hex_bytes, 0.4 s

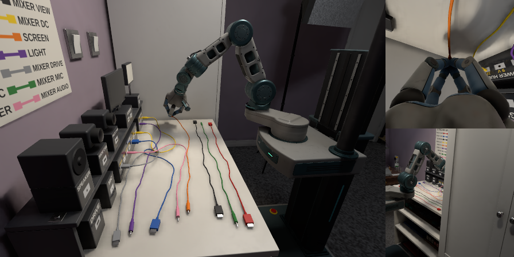R -117 355 1034, -33 84 44, -93 -38 2, 0, tips 0 -11 159, 12 0 160, 0 7 157, -9 0 158. Base. Camera 430, 0 40 92, 100 -1 0

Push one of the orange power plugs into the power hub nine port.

8E19138146AD975501FFF8008347B27CD80077A8007C878484380077E800800800
